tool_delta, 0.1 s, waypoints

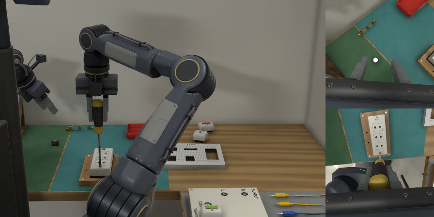R -179 521 1318, -1 100 0, 100 1 0, 29. L -372 582 1552, 39 84 39, 70 0 -71, 50. Base. Camera 726, 0 35 94, 100 0 0

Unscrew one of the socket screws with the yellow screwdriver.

R500499501501501500471 L500500500500500500500 B500500500
